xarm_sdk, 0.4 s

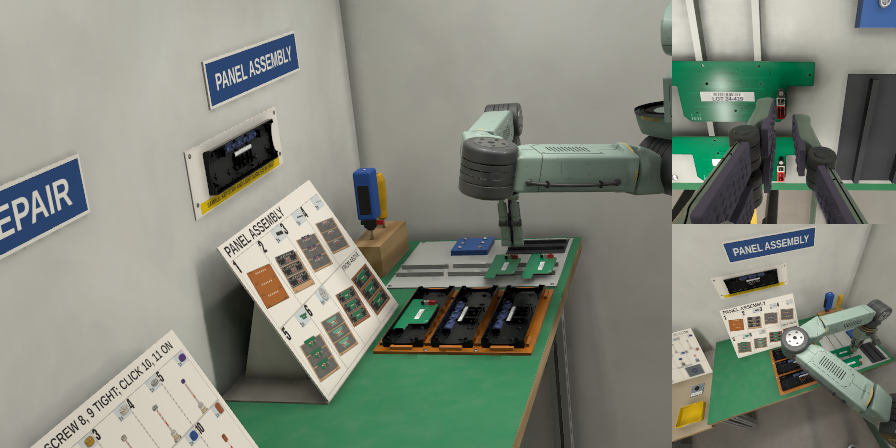R 575 -117 61, 0 0 -100, 13 -99 0, 13. Base. Camera -59 1842 694, 45 -85 -27, -89 -44 -13
arm.set_servo_cartesian([574.7, -116.9, 60.5, -179.9, -0.2, 7.4])
arm.set_gripper_position(92)
base.move(0.0, 0.0, 0.0)

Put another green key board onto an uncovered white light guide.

arm.set_servo_cartesian([574.6, -114.0, 42.3, -179.9, -0.2, 7.4])
arm.set_gripper_position(127)
base.move(0.1, 0.0, 0.0)
